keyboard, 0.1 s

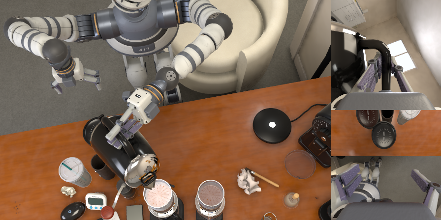R -387 1088 570, 0 100 0, -99 0 -15, 120. L -221 931 335, -60 -9 -79, -22 -94 27, 19. Camera 2215, -8 91 40, 100 9 0

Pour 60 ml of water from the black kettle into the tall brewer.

L> x19
